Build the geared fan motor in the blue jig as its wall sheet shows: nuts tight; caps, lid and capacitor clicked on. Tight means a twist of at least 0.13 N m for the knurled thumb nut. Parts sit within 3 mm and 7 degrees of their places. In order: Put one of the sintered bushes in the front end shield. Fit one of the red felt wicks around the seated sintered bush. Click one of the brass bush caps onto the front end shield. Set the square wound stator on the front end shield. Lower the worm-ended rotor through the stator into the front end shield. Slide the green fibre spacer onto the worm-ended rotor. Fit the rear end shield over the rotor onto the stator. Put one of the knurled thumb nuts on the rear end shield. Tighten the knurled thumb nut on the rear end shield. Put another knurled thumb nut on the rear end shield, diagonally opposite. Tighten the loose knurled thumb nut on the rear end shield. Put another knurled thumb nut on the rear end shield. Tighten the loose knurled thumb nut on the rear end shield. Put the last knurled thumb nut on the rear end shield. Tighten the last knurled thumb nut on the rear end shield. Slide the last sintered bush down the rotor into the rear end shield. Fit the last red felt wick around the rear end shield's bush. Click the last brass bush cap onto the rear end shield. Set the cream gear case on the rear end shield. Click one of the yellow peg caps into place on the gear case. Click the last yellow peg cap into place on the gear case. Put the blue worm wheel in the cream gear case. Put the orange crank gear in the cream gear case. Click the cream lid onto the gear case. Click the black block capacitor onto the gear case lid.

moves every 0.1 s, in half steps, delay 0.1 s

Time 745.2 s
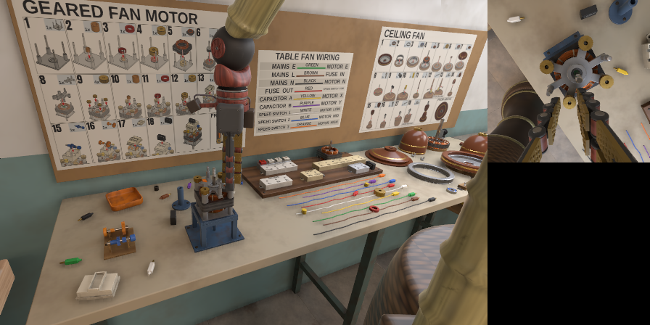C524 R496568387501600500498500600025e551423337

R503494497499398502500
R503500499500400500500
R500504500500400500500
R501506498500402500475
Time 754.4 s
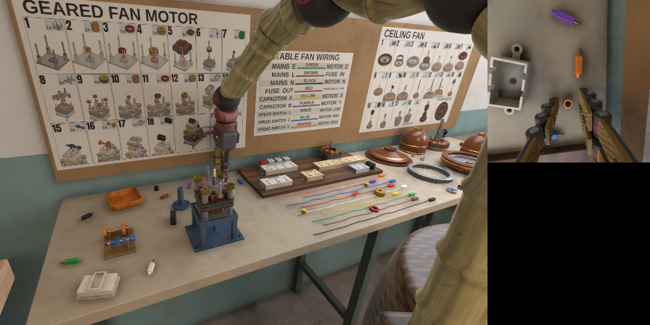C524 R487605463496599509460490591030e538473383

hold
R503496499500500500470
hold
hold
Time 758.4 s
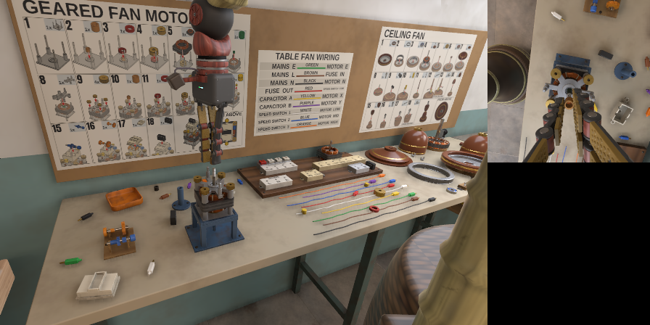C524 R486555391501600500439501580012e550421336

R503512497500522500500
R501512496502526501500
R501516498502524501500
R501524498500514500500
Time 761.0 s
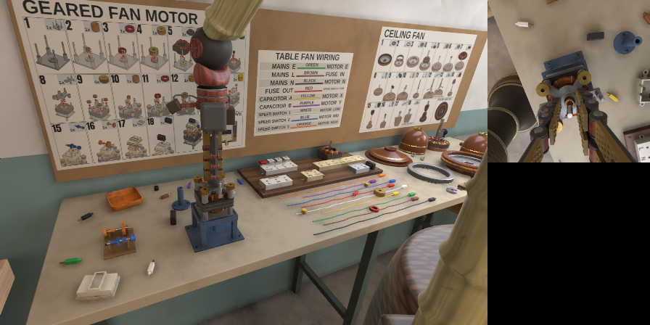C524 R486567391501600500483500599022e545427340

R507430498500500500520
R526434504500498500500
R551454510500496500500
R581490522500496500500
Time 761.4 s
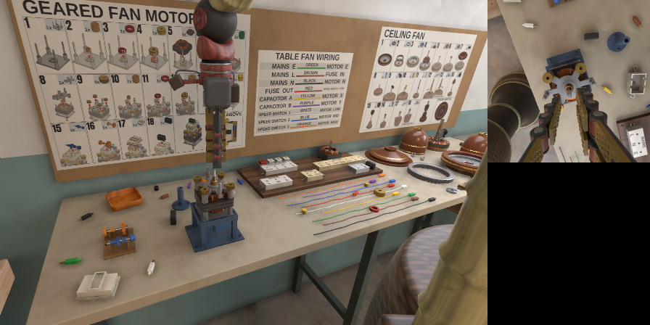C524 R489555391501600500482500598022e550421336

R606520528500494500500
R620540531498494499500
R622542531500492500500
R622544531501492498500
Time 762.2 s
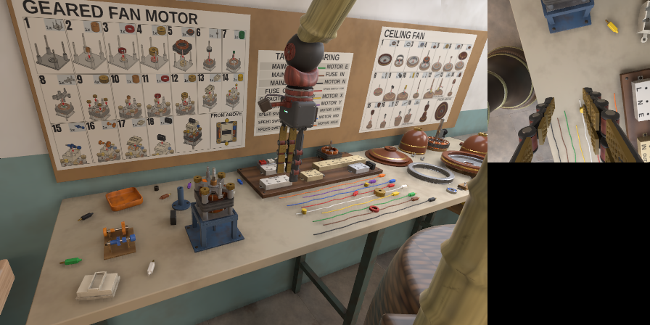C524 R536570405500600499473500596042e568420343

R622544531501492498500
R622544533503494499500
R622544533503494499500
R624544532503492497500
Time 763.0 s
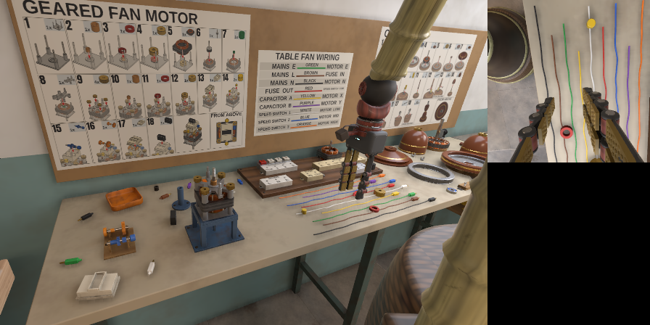C524 R587589419499600499463500593042e589430361

R606544528503494497500
R575538520
R546526513501498498500
R520512504
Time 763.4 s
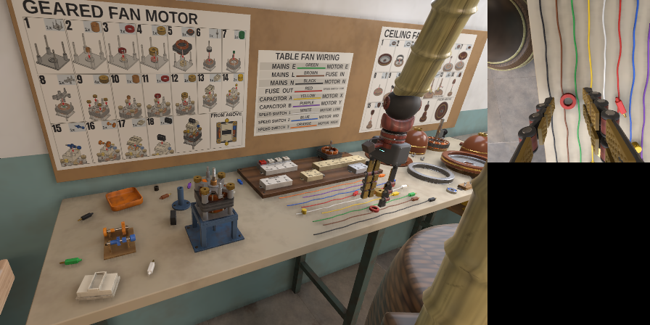C524 R606599424499600500460500592042e600438369

R504502499
hold
hold
hold
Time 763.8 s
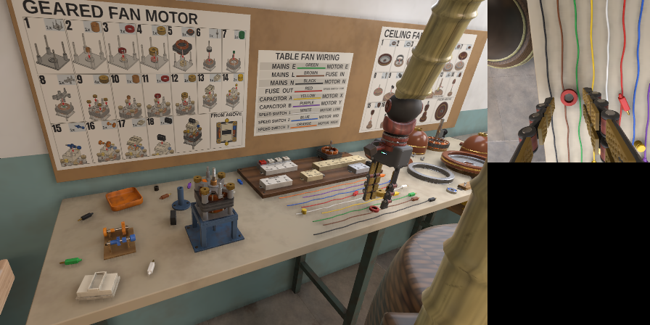C524 R607600424500600500460500592042e602440370

hold
R500498500
R499498502
hold
hold
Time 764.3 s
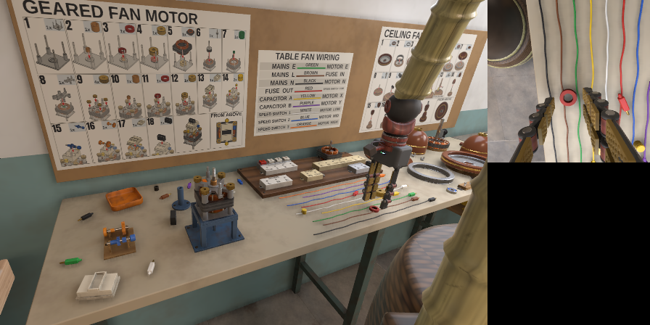C524 R607600425500600500460500592042e602440371

hold
R501508496
R501518496
R501524496
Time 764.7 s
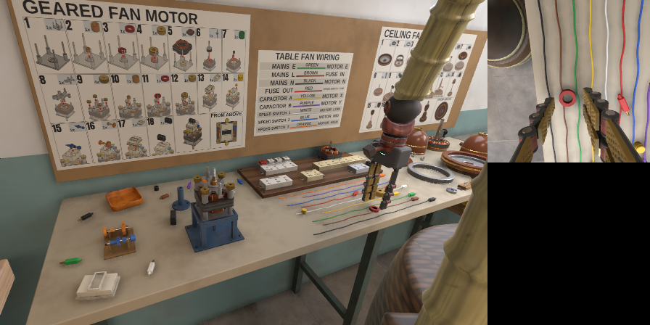C524 R607601425500600500460500592042e602441371

R501520498
R501512496
hold
R501496498
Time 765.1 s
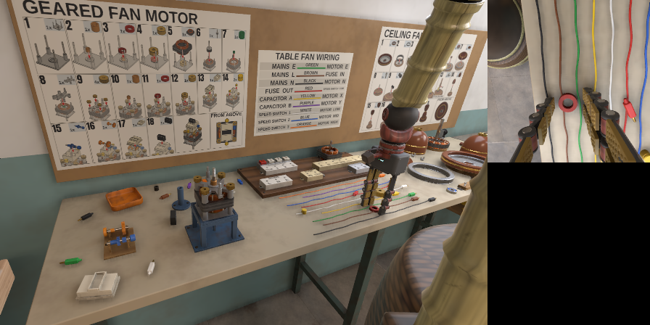C524 R607605425500600500460500592042e602444374

R501496498502498501473
hold
R501498498500500500500
hold
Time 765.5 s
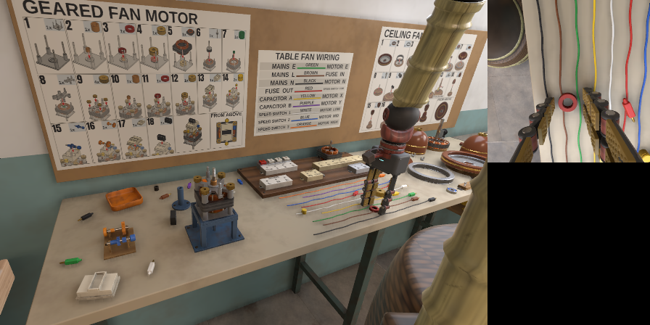C524 R607605425500600500459500591042e602444373

hold
hold
hold
hold
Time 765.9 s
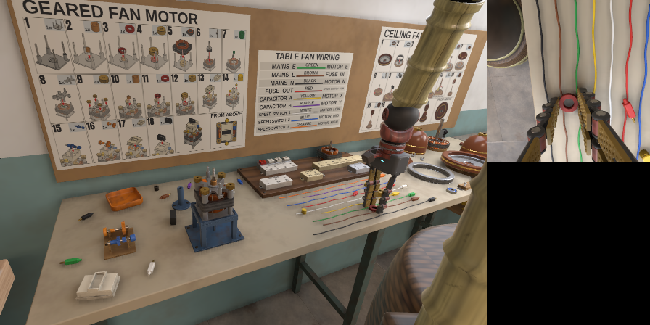C524 R607605425500600500459500591027e602444374

hold
hold
hold
hold
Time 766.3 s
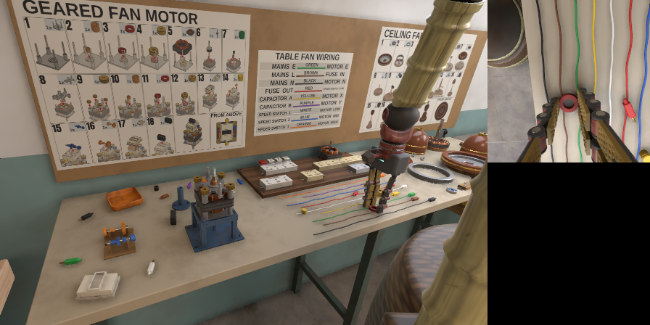C524 R607605425500600500459500591026e602444374

R499484497
R491468495500498500500
R466452489500490500500
R437444480500482500500
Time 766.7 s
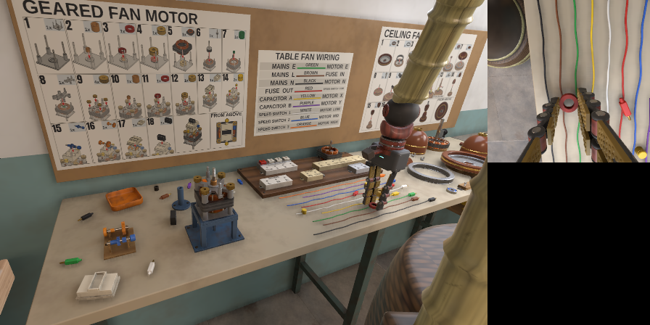C524 R606601424500600500458500591026e601442372

R410442473500474500500
R392444469500468500500
R383448466499466502500
R383450466497466501500
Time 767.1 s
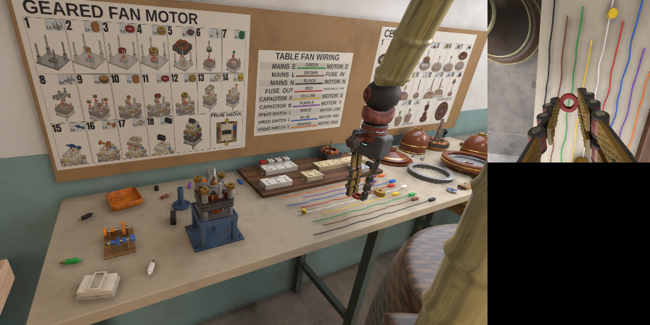C524 R586590419501600501441500581026e591433363

R385450465497466501500
R385450467499466502500
R385450465499468504500
R385448467497468503500
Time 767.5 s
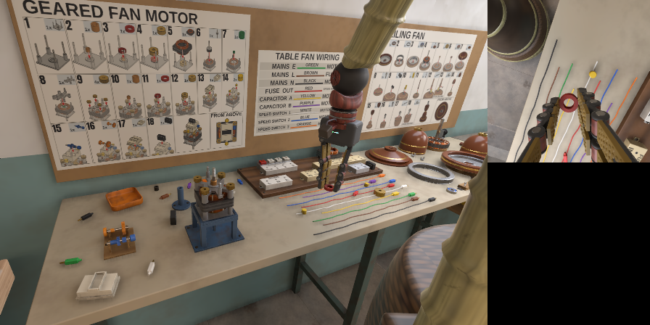C524 R561580412502600501423500564026e579426353

R385448465497466503500
R383450466497466501500
R383450466499466502500
R383448466499466502500
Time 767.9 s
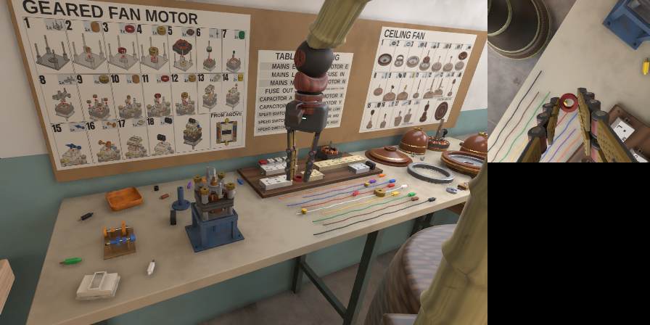C524 R537570405502600501410501544026e570421345

R385448467499466504500
R385448467497466503500
R383450466497466501500
R383452466497466501500
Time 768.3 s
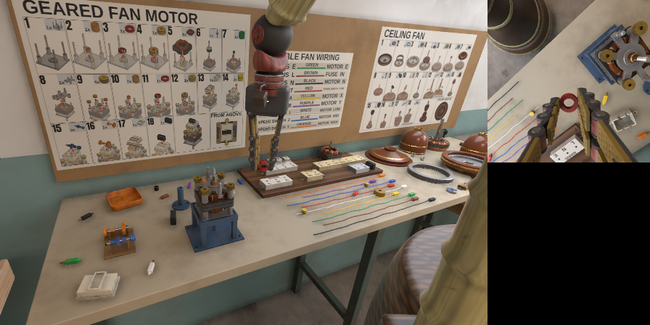C524 R512560398501600501402501521026e562419338

R387462467499468502500
R396476470499470504500
R425492478499478502500
R456502486499486502500
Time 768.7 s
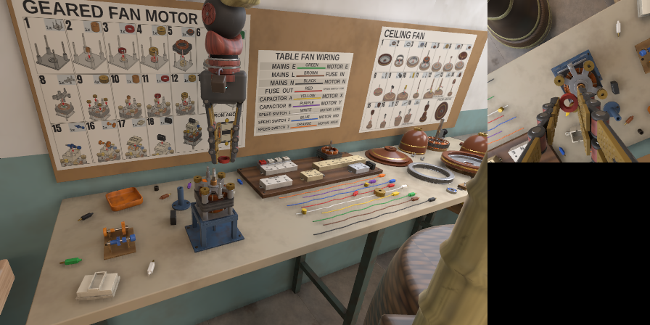C524 R489554392501600501400501499026e553420335

R484504493
hold
R503498499
hold
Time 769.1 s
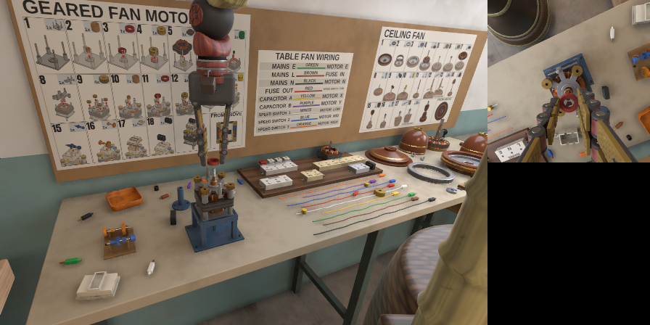C524 R486555391500600500400500495026e550421336

R501500498
R501506498
R503516497
R503528497
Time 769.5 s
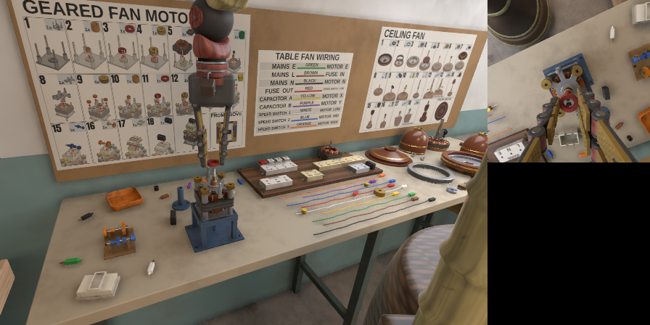C524 R486556391501600500400501495026e549422336

R503534499500502500500
R503534499500508500500
R503530499500520500500
R503520497502538501500
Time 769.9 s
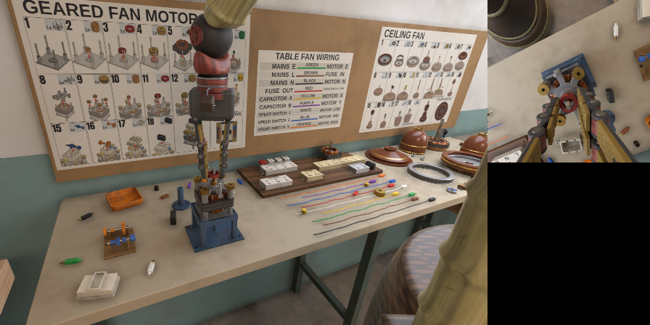C524 R486564391501600500400501499026e547425338

R503510497502552501500
R503506497500548500500
R501506498500536500500
R501508498500518500500
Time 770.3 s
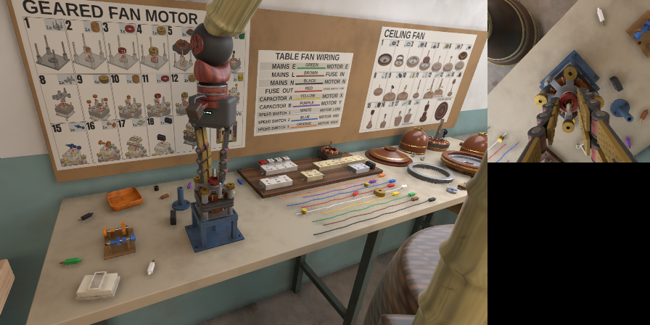C524 R486567391501600500405501531026e545426339

R501506498
hold
hold
R503498499500500500510
R503498499500500500508
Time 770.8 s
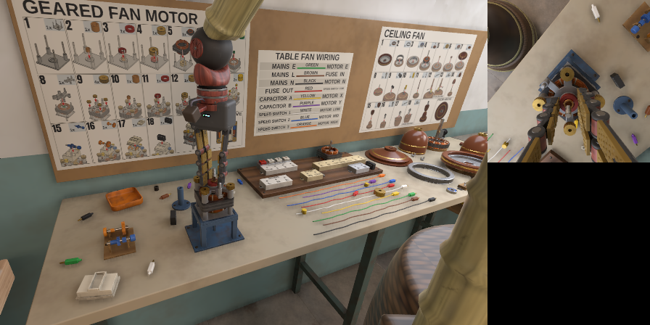C524 R486568391501600500407501536026e544427340

hold
hold
hold
hold
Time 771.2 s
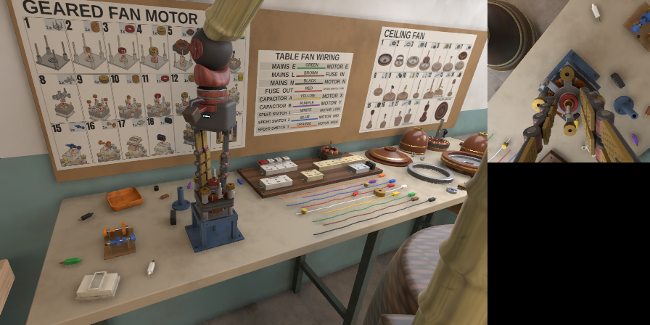C524 R486569391501600500407501536034e544427340

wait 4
R503496497
hold
hold
hold
R501482496
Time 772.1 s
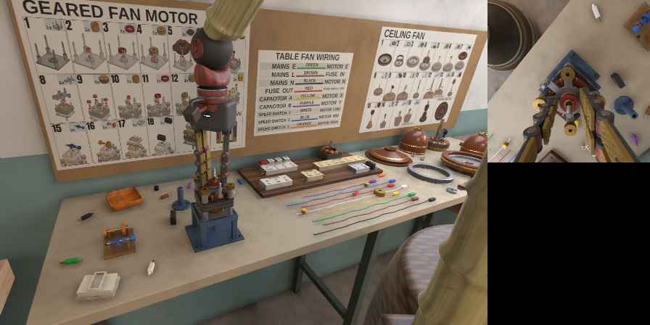C524 R486568391501600500407501536034e545427340

R501468496
R503446499
R509436499500500500516
R527438509500494500500
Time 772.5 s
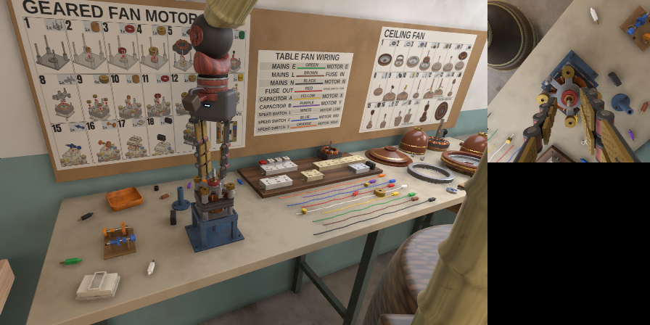C524 R486561391501600500407501536034e547425338

R551454519500488500500
R580480532500482500500
R602502542500476500500
R614522545500474500500
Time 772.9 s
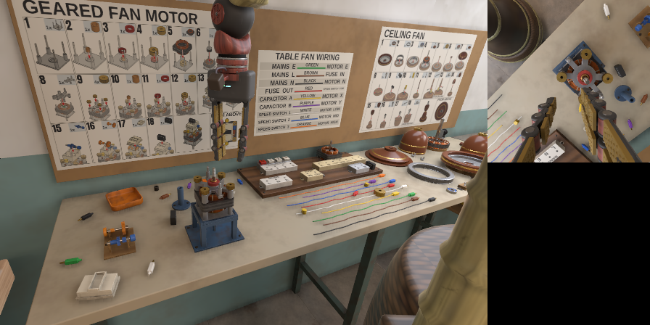C524 R498554396500600500403500526041e555419336

R613528547500474500500
R614534545501474498500
R614536545501472498500
R614534545503472499500
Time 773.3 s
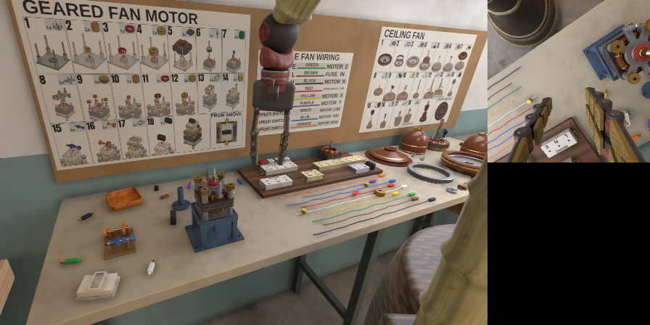C524 R522561406500600499400500507050e564419341

R615536546503472499500
R615536546503474499500
R615536548501474498500
R613536547501474496500
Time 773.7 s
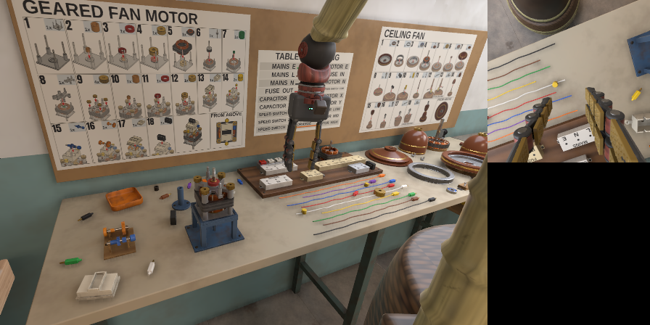C524 R545569416499600499401499488050e572422348

R613536547503472497500
R614536545503472499500
R615536546503472499500
R615536548503474499500
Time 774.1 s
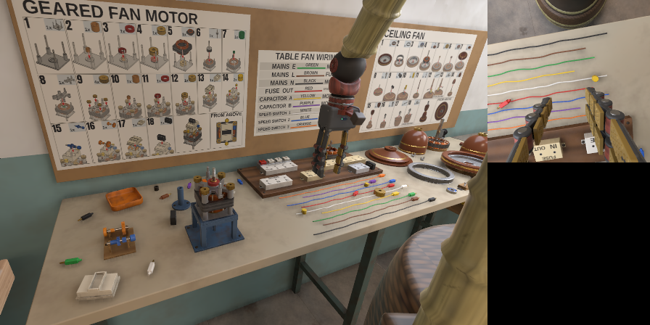C524 R569577426499600499405499468050e581426358

R613536547503474499500
R613534547501474498500
R613536547501472496500
R615536548503472497500
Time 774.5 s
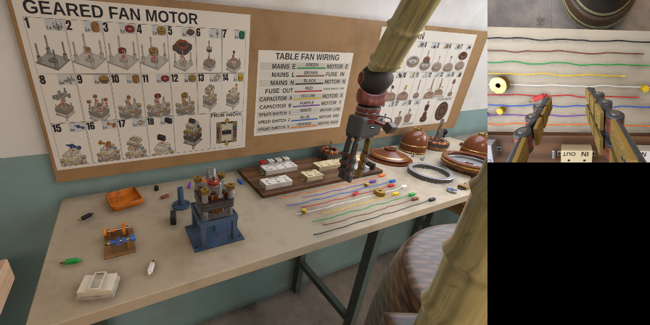C524 R592585436499600499413498451050e592433367

R613536547503474499500
R607536545503476499500
R596538540503478499500
R569532529503484497500
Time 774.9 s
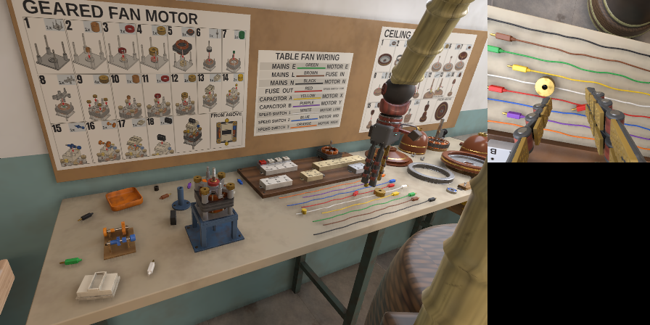C524 R615593446499600499424499435050e604443376

R539522517503490497500
R515510507
hold
hold
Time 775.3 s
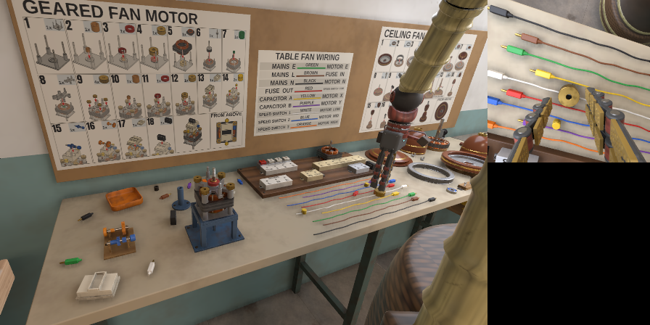C524 R622598449499600500428500430050e610448380

hold
hold
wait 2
R498498499
hold
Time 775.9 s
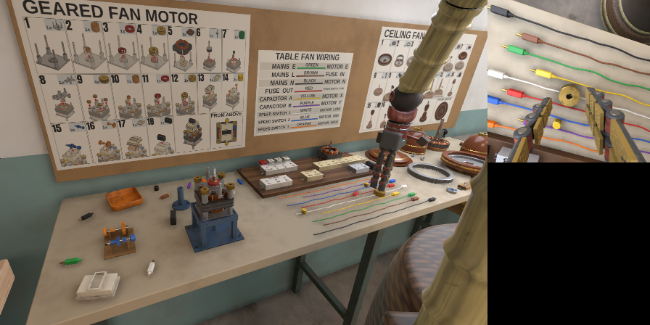C524 R622598449500600500428500431050e609448380

hold
hold
R501508496
R502520494
R502526492
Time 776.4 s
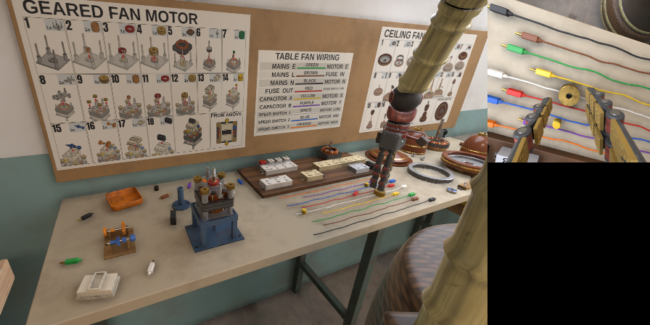C524 R622598449500600500428500431050e609449381

R501522496
R499512496
hold
hold
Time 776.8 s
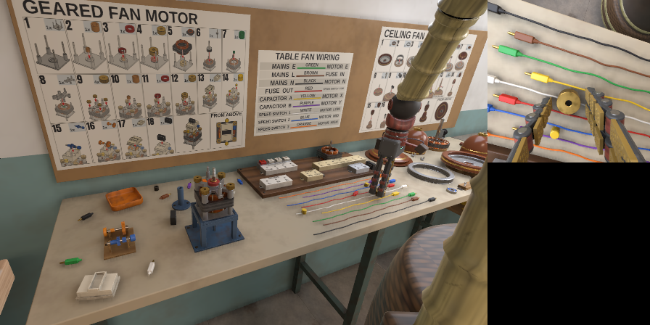C524 R622604449500600500428500431050e610452382

R501496498500500500472
hold
hold
hold
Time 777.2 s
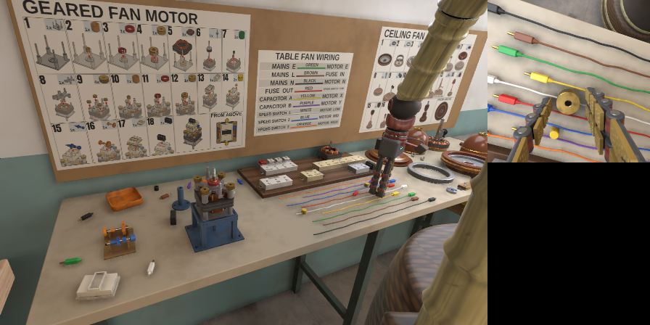C524 R622603448500600500428500431050e610452382

hold
hold
hold
hold
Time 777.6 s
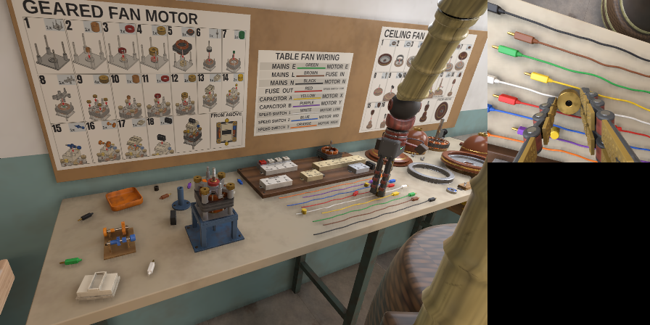C524 R622603448500600500428500431034e610452382

hold
hold
hold
hold
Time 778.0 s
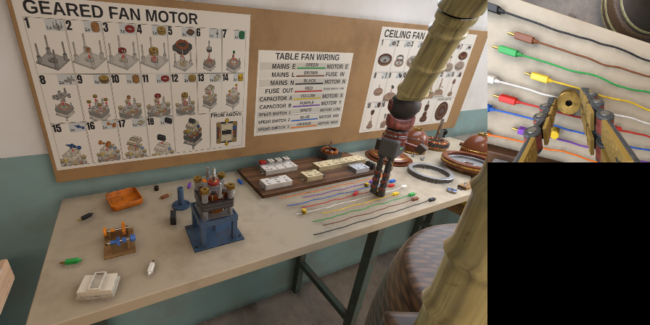C524 R622603449500600500428500431033e610452382

R497482497
R490468492
R463450484
R433442468
R404438458498498499500
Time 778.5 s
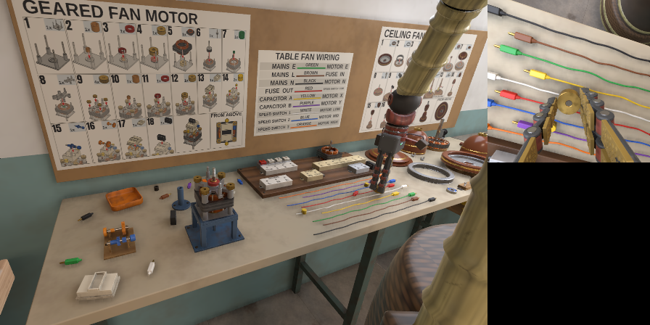C524 R619598447500600500428500431033e608447379

R390446451
R382452449497498501500
R380454448
R381454446
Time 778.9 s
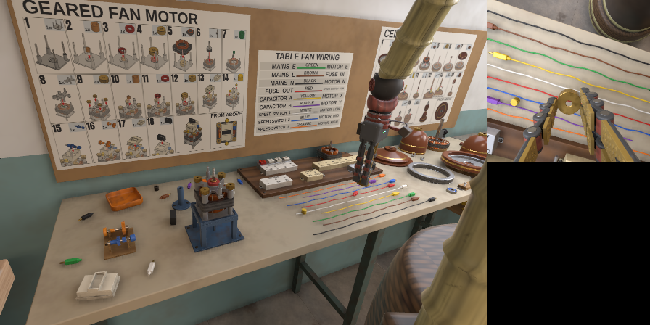C524 R598587438501600500429501430033e595436370

R381456446499498502500
R383456447
R383456447
R383456447497498503500
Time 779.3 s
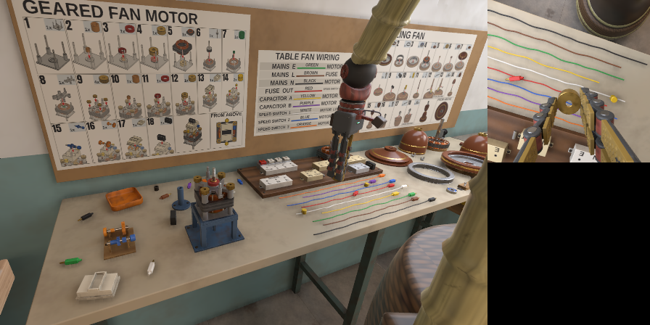C524 R573578427501600501430502429033e583428360

R381456446
R380454448
R381454446
R383454447499498502500
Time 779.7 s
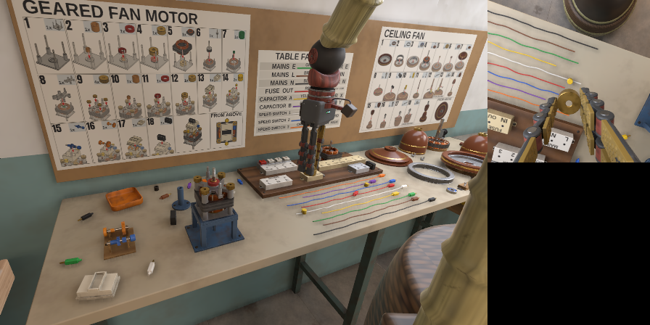C524 R547569417501600500430501428033e573422350

R383456447
R380454448
R380454448497498503500
R380454448
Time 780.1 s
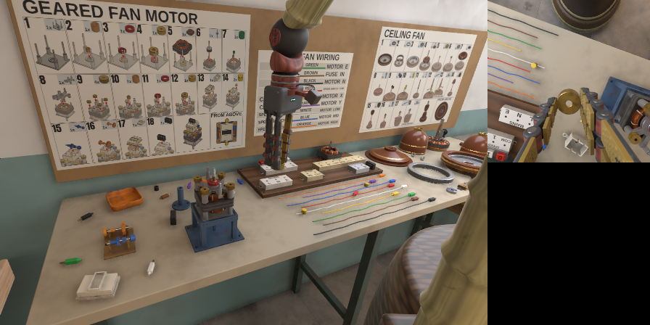C524 R523560406501600501431502428033e565419341

R382458449
R384464450499498502500
R393478453
R421492464
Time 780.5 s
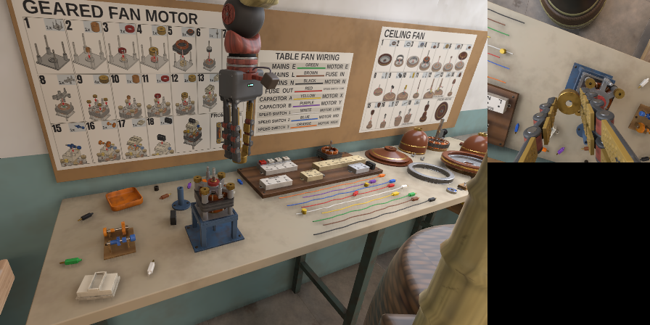C524 R498552396501600500432501427033e556419336

R452504478
R480504491
hold
hold
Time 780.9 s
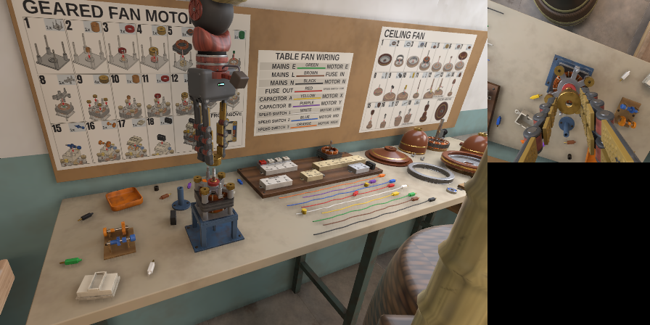C524 R486553391501600500432501427033e550421335

hold
R501498496
hold
R503498497
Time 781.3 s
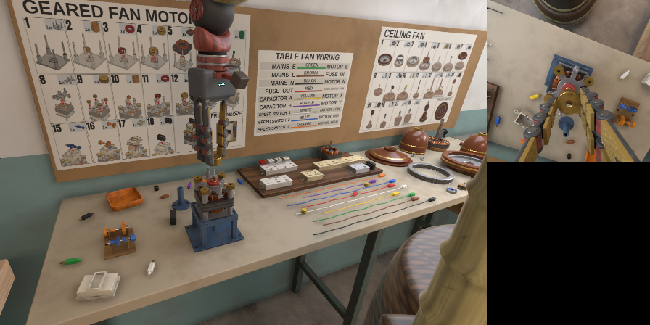C524 R486553391500600500432500427033e550421335

hold
hold
hold
R503504497500498500500
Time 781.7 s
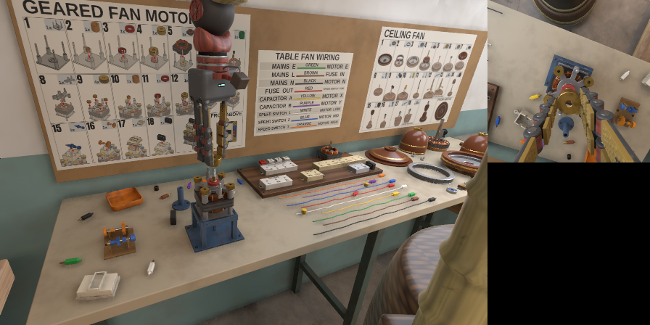C524 R486553391500600500432500427033e550421335

R503510499500496500500
R503512499500488500500
R503510499502482501500
R503512497502480501500
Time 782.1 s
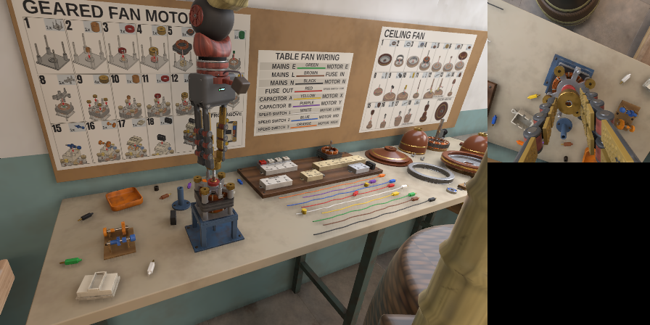C524 R486555391500600500436500423033e550421336

R503514497500480500500
R503522499500486500500
R501530498499492502500
R501528498501490503500
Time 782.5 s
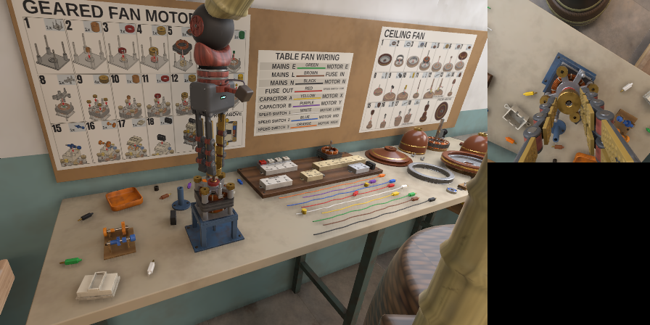C524 R486560391501600500446500416033e548423337

R503522499502484501500
R503512497500476500500
R503508497500474500500
R503506499500480500500
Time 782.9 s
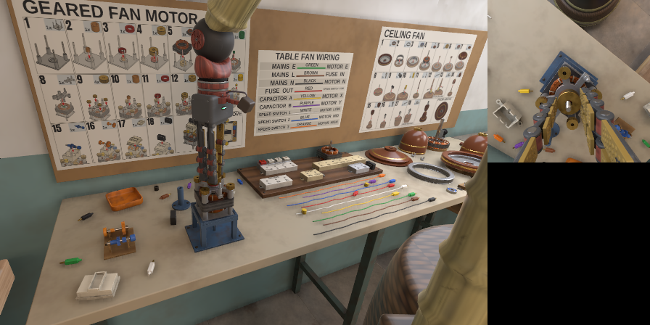C524 R486565391500600500458500409033e546425339

R503508497500490500500
R501510498
R501510498
R503508497
